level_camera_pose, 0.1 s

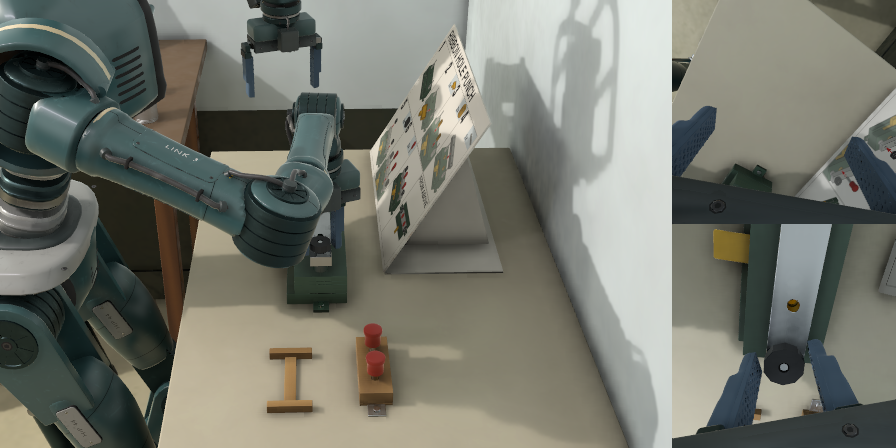R -25 775 1223, 0 100 0, 92 0 39, 41. L -96 681 1597, -1 100 0, 93 1 37, 110. Base. Camera 1673, 0 52 85, 100 0 0
R494694556500600500592500539041 L476670649499600500593501537110 B500500500

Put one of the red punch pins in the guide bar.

R494691555
